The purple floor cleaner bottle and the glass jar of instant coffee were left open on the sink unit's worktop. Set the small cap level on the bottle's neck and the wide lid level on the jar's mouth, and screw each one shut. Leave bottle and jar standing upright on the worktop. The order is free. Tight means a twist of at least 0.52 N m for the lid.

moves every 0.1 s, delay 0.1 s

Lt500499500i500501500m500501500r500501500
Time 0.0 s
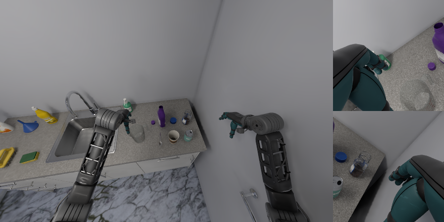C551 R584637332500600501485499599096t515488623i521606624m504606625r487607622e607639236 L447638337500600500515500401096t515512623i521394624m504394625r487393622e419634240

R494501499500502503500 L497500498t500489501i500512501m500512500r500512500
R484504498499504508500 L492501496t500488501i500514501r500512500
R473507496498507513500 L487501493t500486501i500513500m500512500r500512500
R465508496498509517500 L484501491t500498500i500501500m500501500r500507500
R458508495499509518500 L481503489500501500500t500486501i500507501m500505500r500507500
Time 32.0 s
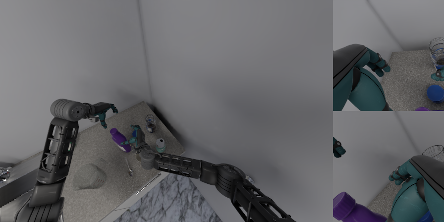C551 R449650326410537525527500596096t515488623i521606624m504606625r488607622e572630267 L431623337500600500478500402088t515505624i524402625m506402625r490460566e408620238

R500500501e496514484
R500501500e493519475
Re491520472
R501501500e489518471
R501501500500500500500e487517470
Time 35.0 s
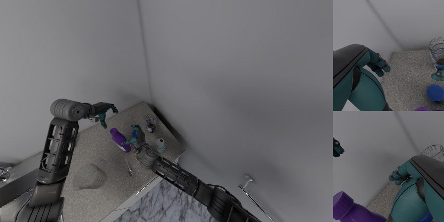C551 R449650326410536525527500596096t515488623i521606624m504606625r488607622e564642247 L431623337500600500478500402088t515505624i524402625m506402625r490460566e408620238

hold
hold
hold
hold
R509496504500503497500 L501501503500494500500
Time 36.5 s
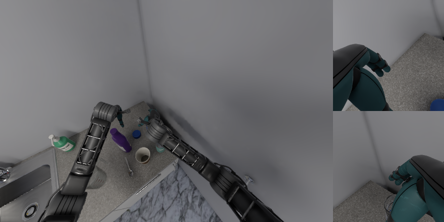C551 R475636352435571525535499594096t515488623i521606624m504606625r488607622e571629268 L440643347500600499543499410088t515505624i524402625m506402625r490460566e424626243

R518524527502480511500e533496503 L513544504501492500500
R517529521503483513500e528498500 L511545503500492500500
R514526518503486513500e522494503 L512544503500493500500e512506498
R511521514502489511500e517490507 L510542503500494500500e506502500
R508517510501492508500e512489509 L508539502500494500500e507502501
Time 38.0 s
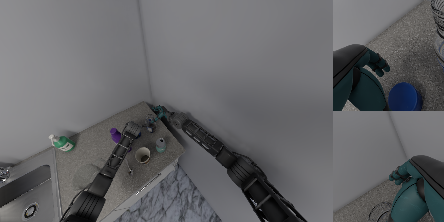C551 R484651364415553502502500600096t515488623i521606624m504606625r488607622e586623273 L449683350500600500560500420088t515505624i524402625m506402625r490460566e436631242

hold
L500499501
hold
hold
hold
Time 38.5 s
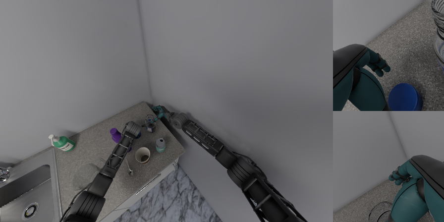C551 R484651364415553502502500600096t515488623i521606624m504606625r488607622e586623273 L449682350500600500560500420088t515505624i524402625m506402625r490460566e436631242

hold
hold
hold
hold
hold
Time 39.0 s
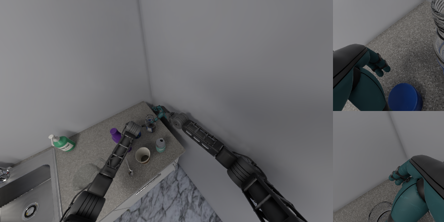C551 R484651364415553502502500600096t515488623i521606624m504606625r488607622e586623273 L449682350500600500560500420088t515505624i524402625m506402625r490460566e436631242

hold
hold
hold
hold
hold
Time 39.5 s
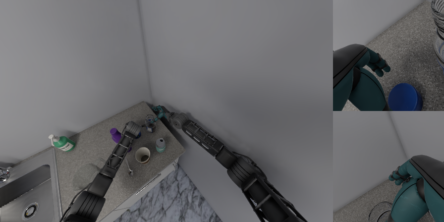C551 R484651364415553502502500600096t515488623i521606624m504606625r488607622e586623273 L449682350500600500560500420088t515505624i524402625m506402625r490460566e436631242

hold
hold
hold
hold
hold
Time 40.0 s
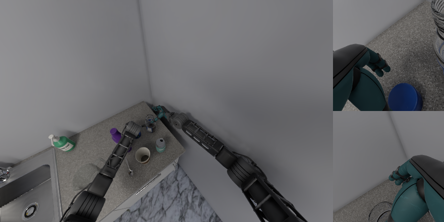C551 R484651364415553502502500600096t515488623i521606624m504606625r488607622e586623273 L449682350500600500560500420088t515505624i524402625m506402625r490460566e436631242

hold
hold
hold
hold
hold
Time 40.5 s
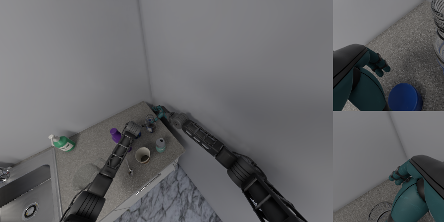C551 R484651364415553502502500600096t515488623i521606624m504606625r488607622e586623273 L449682350500600500560500420088t515505624i524402625m506402625r490460566e436631242

hold
hold
hold
hold
R500502500 L500501500t500499500i500502500m500501500
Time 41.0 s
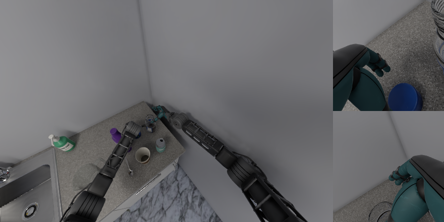C551 R484651364415553502502500600096t515488623i521606624m504606625r488607622e586623273 L449682350500600500560500420088t515505624i524402625m506402625r490460566e436631242

R497508500500500501500 L500504500t500495500i500506500m500505500
R493517500 L500507500i500506500m500505500
R490525500500500502500 L501510500t500496500i500506500m500505500
R488529500500500503500 L501512500t500496500i500506500m500505500
R486532500500499503500 L501513500t500496500i500506500m500505500
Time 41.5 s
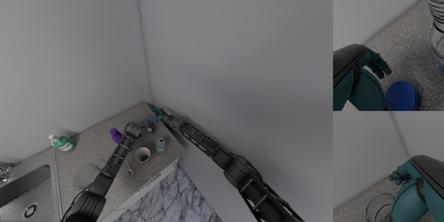C551 R480661364413550501502500600096t515488623i521606624m504606625r488607622e581624272 L450687350500600500560500420074t515499625i524411625m506409625r490460566e437631242

R485531500500499503500 L500513500t500496500i500506500m500505500
R489525500500499502500 L501510501t500496500i500506500m500505500
R493517501500500501500 L501507500t500496500i500506500m500505500
R496514503500501501500 L501505500t500496500i500500501m500505500
R494515500500500502500 L500507499t499500500i500498500m500505500
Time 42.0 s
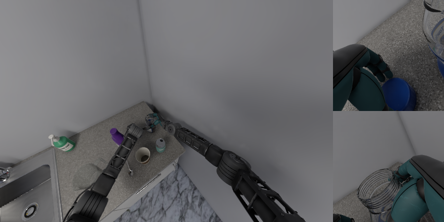C551 R475673365412547501501500600096t515488623i521606624m504606625r488607622e572622275 L450691350500600500560500420061t515494624i524418625m506417625r490460566e438632243

R493518498 L499508499t500501500i500499500m500505500
R495514498500500501500 L500506500t500489500i500506500r500500499
Lt502469496i499514498m500511497r500500497
L500501500t504453489i498521496m500519495
Lt504452487i498523496m500521494r500500497
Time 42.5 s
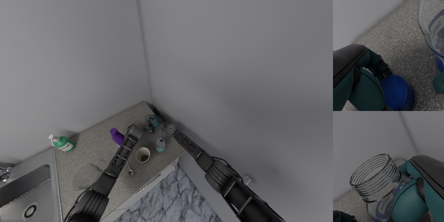C551 R473678364411545501501500600096t515487623i521606624m504606625r488607622e563626270 L450694350500600500560500420057t515491624i524419625m506419625r490460564e439632243

Lt504451486i498526495m499524493r500500497
Ri499499500 Lr500500497
Rt501501500 Lr500500497
Rt500506502m500495500r500496500 L500500499r500499497
Ri500501500m500494500r500495500 L500493499
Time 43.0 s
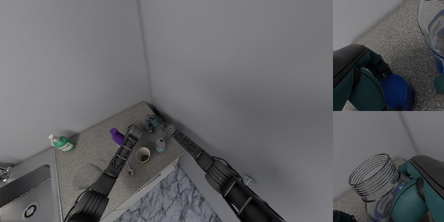C551 R473678364411546501501500600096t515489623i521605624m504605625r488605622e563626270 L450693350500600500560500420057t515491625i524419625m505419625r490460559e439632243

R500500500500499500500m500494500 L501483500500499500500
Rm500494500r499496500 L502473501r500499498
R500500501500501500500t500501500m500494500r499496500 L503467500500499500500
R500500500500501500500m500495500r500496500 L504462499500498500500e494496503
R500500500500499500500m500495500r500496500 L505459499500498500500t504452485m501522493r500499499
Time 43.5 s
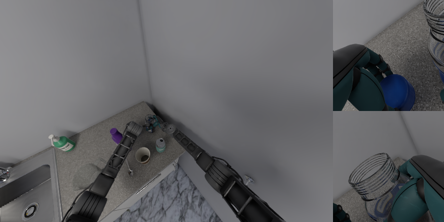C551 R473678365411546501501500600095t515491624i521607624m504595625r487598622e563626270 L451679350500600500562500422056t515491625i525419625m505420625r490458556e437631243

Rm500495500r500496500 L505458500500498500500
R500500499500501500500m499495500r500496500 L506459499499497500500e496490510
Rm499495500r500496500 L509459501500496500500e495485515
R499500500500499500500m500495500r500496500 L512460503500495500500e501484517
R499500500500499500500m500495500r500496500 L519465508500493500500
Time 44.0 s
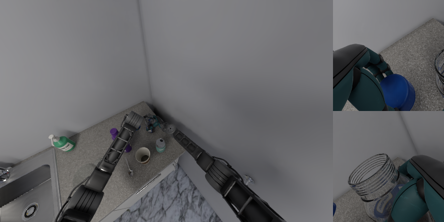C551 R473678365411546500501500600090t515491624i521607624m504587625r487591622e563626270 L455656350500600500567500426056t515490625i525419625m506420625r490457555e435625249

R500500500501501500500m500495500r500495500 L526472513499491500500
Rm500499500r500495500 L529481517499490500500
R500500500500499500500t500519503i500491503m500497500r500502500 L529490519500490500500e531473524
R500501500t501538502i500480505m500492499 L527497519500491500500e526470522
R500502500500500500500t502552496i499472504m500485497 L522499518500492500500e524468519
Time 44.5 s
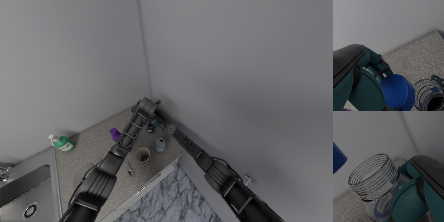C551 R473678365411546500500500600081t515498625i521603625m504585625r487589622e562626270 L470647359500600500579500439056t515490625i525419625m506420625r490457555e450612262

Ri499473504m501484497 L517501515500493500500e522470515
R499503499t501544496m501483496 L514502512501494500500e520474512
Rt501541496i500481502m500482496 L508501507
R499503498 L502500502500499500500
hold
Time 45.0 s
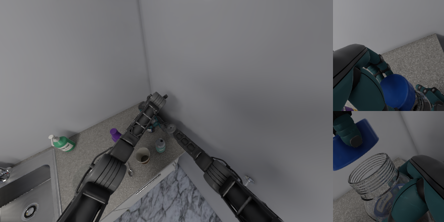C551 R473678365411545501501500600070t516504625i521595627m504585625r487590622e562626270 L476648364500600500584500446056t515490625i525419625m506420625r490457555e459601267

hold
Lt505452485i496527494
hold
Rt500541496i500484502
L499501499
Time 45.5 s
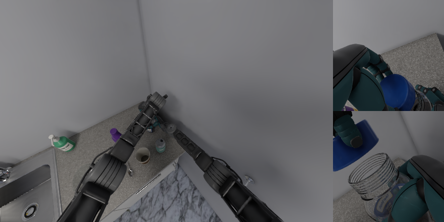C551 R473678365411545501501500600070t516504625i521594627m504585625r487590622e562626270 L476648364500600500584500446056t516490625i524419625m506420625r490457555e459601267

hold
hold
hold
L502504499
L504507498
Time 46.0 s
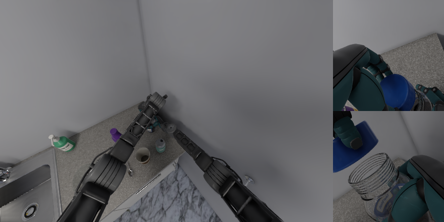C551 R473678365411545501501500600070t516504625i521595627m504585625r487590622e562626270 L476648364500600500584500446056t516490625i524419625m506420625r490457555e459601267

L503509498e499499501
L501508499e497498501
L499507500e498498501
L501506500e498498499
L500505499500503500500e494501500
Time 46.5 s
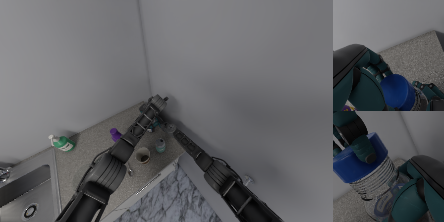C551 R473678365411545501501500600070t516504625i521595627m504585625r487590622e562626270 L477652364500600500584500446056t516490625i524419625m506420625r490457555e458600267

Rt499541495i499484502m501482496 L500504499500506500500e489504499
L499504499500509500500e485505499
L500503500500511499500e482504499
L500502500500512499500e480502499
Re503501501 L500502500500512500500
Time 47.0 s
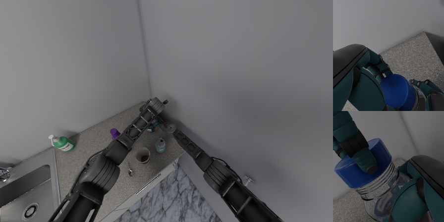C551 R473678365411546501501500600070t515506625i521595627m505585625r487590622e561626270 L477654364500600500574500433056t516490625i524419625m506420625r490457555e450603267

L500501499500508500500e487500500
hold
hold
hold
L500501499
